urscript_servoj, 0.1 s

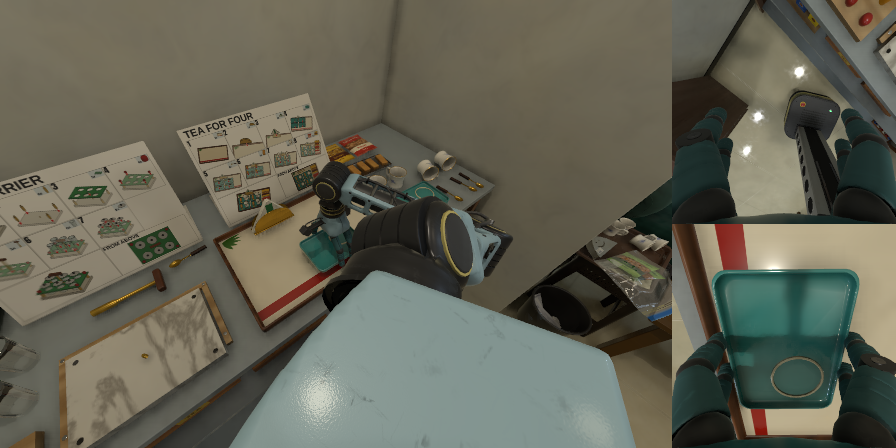R joints -43 40 40 127 53 -100 29, 255 -450 841, 0 0 -100, 87 -49 0, 112, tips 19 -63 131, 19 67 130, -19 67 130, -19 -64 131. L joints 58 88 -44 130 -82 101 -35, 347 330 1032, 0 0 -100, 22 -98 0, 112, tips 19 66 131, 19 -66 131, -19 -66 131, -19 66 131. Torso joints 701. Base. Head -67 49. Camera 83 -72 1399, 26 -60 -75, -92 -40 0
servoj([-0.7425, 0.6907, 0.6912, 2.2220, 0.9308, -1.7376, 0.5076]) # right
rq_move(0) # right
set_thumb([0.019, -0.063, 0.131]) # right
set_index([0.019, 0.067, 0.130]) # right
set_middle([-0.019, 0.067, 0.130]) # right
set_ring([-0.019, -0.064, 0.131]) # right
servoj([1.0070, 1.5398, -0.7745, 2.2656, -1.4321, 1.7569, -0.6153]) # left
rq_move(0) # left
set_thumb([0.019, 0.066, 0.131]) # left
set_index([0.019, -0.066, 0.131]) # left
set_middle([-0.019, -0.066, 0.131]) # left
set_ring([-0.019, 0.066, 0.131]) # left
set_torso([0.701])
set_base([0.000, 0.000, 0.0000])
set_head([-1.1619, 0.8515])

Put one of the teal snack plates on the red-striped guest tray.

servoj([-0.7463, 0.6844, 0.6883, 2.2184, 0.9265, -1.7270, 0.5010]) # right
rq_move(27) # right
set_thumb([0.019, -0.045, 0.136]) # right
set_index([0.019, 0.040, 0.136]) # right
set_middle([-0.019, 0.037, 0.137]) # right
set_ring([-0.019, -0.035, 0.136]) # right
set_base([0.000, 0.000, -0.0001])
